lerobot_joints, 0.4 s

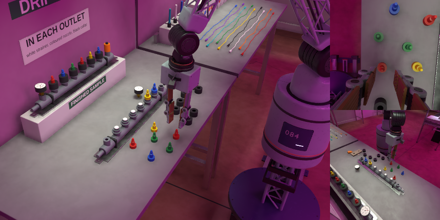R joints 46 31 127 -3 22 -38, 438 -433 89, -1 -2 -100, -10 -99 2, 41. Torso joints 132. Base. Camera 1437 -4 919, -73 -35 -59, -46 89 4
{"j1.pos": 46.1, "j2.pos": 30.8, "j3.pos": 126.8, "j4.pos": -2.8, "j5.pos": 22.1, "j6.pos": -37.7, "grip.pos": 23, "t1.pos": 131.9, "forward.pos": 0.0, "left.pos": 0.0, "turn_left.pos": 0.0}

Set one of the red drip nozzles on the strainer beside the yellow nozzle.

{"j1.pos": 46.0, "j2.pos": 31.3, "j3.pos": 127.1, "j4.pos": -0.2, "j5.pos": 21.4, "j6.pos": -40.0, "grip.pos": 23, "t1.pos": 132.0, "forward.pos": 0.0, "left.pos": 0.0, "turn_left.pos": 0.0}
